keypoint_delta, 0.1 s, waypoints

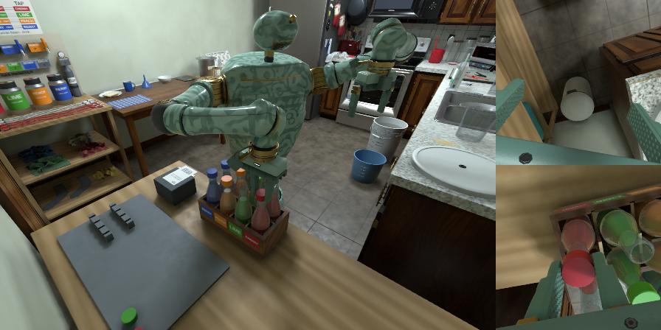R 36 403 470, 0 100 0, -78 0 62, 31. L 386 266 723, 0 100 0, 94 0 34, 110. Base. Camera 615, 0 55 83, 100 0 0

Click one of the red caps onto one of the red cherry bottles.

R500508502474499517523500477 L500500500 B500500500
